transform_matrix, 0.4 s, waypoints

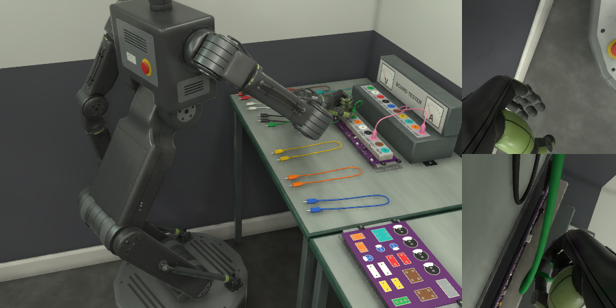R 614 -251 852, 53 -79 -33, 83 55 1, 0, tips 14 37 106, 18 57 110, 7 45 62, -10 43 56, -22 41 51. L -161 304 438, -69 -32 -65, -40 -58 71, 36, tips 15 -21 124, 21 -72 126, 4 -73 125, -12 -73 122, -27 -75 109. Base. Camera -648 -1121 1668, 52 65 -55, 77 -63 -1
right matrix: -0.169 0.833 0.526 0.614 0.279 0.553 -0.785 -0.251 -0.945 0.014 -0.326 0.852; gripper: 0.000; thumb: 0.014 0.037 0.106; index: 0.018 0.057 0.110; middle: 0.007 0.045 0.062; ring: -0.010 0.043 0.056; little: -0.022 0.041 0.051
left matrix: 0.607 -0.400 -0.686 -0.161 -0.746 -0.584 -0.320 0.304 -0.273 0.706 -0.653 0.438; gripper: 0.036; thumb: 0.015 -0.021 0.124; index: 0.021 -0.072 0.126; middle: 0.004 -0.073 0.125; ring: -0.012 -0.073 0.122; little: -0.027 -0.075 0.109
base: 0.000 0.000 0.000

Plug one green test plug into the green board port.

right matrix: -0.200 0.834 0.514 0.617 0.266 0.552 -0.791 -0.251 -0.943 -0.022 -0.332 0.857; thumb: 0.021 0.061 0.088; index: 0.025 0.030 0.087; middle: 0.007 0.044 0.063; ring: -0.010 0.043 0.055; little: -0.021 0.041 0.051
left matrix: 0.607 -0.400 -0.686 -0.161 -0.746 -0.585 -0.319 0.304 -0.274 0.705 -0.654 0.439; gripper: 0.037; thumb: 0.015 -0.021 0.125; little: -0.027 -0.076 0.110
